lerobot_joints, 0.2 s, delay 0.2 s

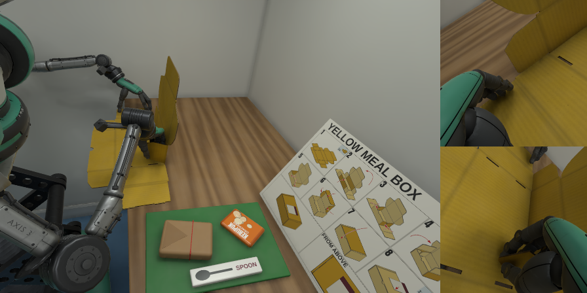R joints 44 25 -47 119 48 -81 -12, 425 24 828, 11 -4 -99, 31 95 0, 0, tips 20 43 122, 28 56 125, 5 53 123, -12 54 122, -28 55 110. L joints -19 56 29 118 82 -61 -9, 425 353 817, -2 -25 -97, -95 31 -6, 96, tips 15 13 122, 21 -106 124, 4 -106 126, -12 -107 121, -28 -104 102. Torso joints 192. Base. Camera 319 -631 1350, 40 71 -58, 91 -40 13
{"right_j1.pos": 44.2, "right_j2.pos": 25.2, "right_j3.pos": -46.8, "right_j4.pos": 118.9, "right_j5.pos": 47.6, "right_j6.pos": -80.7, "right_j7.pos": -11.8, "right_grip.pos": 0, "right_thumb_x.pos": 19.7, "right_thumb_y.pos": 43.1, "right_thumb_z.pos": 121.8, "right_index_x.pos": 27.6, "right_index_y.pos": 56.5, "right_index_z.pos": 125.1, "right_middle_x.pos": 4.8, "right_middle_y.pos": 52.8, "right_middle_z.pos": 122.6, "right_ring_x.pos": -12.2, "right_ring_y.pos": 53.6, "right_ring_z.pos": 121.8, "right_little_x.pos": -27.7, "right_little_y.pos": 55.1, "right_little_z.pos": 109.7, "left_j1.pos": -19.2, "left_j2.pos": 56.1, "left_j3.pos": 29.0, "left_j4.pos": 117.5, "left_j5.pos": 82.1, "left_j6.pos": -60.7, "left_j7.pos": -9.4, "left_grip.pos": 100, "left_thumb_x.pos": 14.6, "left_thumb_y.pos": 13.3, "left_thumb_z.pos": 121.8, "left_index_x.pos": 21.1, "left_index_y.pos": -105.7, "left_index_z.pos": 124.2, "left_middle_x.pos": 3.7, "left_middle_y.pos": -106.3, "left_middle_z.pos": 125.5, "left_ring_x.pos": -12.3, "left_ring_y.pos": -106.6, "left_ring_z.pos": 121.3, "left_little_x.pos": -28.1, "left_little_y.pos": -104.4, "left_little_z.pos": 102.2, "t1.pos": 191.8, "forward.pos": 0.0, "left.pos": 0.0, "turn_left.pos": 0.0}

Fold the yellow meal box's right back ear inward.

{"right_j1.pos": 43.4, "right_j2.pos": 24.8, "right_j3.pos": -48.2, "right_j4.pos": 119.5, "right_j5.pos": 43.5, "right_j6.pos": -79.6, "right_j7.pos": -9.5, "right_grip.pos": 0, "right_thumb_x.pos": 18.1, "right_thumb_y.pos": 67.4, "right_thumb_z.pos": 109.2, "right_index_x.pos": 20.1, "right_index_y.pos": 37.8, "right_index_z.pos": 115.9, "right_middle_x.pos": 4.6, "right_middle_y.pos": 49.4, "right_middle_z.pos": 121.3, "right_ring_x.pos": -12.2, "right_ring_y.pos": 54.0, "right_ring_z.pos": 121.8, "right_little_x.pos": -27.7, "right_little_y.pos": 55.1, "right_little_z.pos": 109.7, "left_j1.pos": -19.3, "left_j2.pos": 55.0, "left_j3.pos": 27.5, "left_j4.pos": 116.3, "left_j5.pos": 81.9, "left_j6.pos": -59.4, "left_j7.pos": -10.8, "left_grip.pos": 93, "left_thumb_x.pos": 12.0, "left_thumb_y.pos": 7.1, "left_thumb_z.pos": 122.3, "left_index_x.pos": 21.1, "left_index_y.pos": -105.7, "left_index_z.pos": 124.2, "left_middle_x.pos": 2.0, "left_middle_y.pos": -101.6, "left_middle_z.pos": 126.4, "left_ring_x.pos": -12.5, "left_ring_y.pos": -106.9, "left_ring_z.pos": 121.5, "left_little_x.pos": -28.1, "left_little_y.pos": -104.4, "left_little_z.pos": 102.2, "t1.pos": 190.9, "forward.pos": 0.0, "left.pos": 0.1, "turn_left.pos": 0.0}
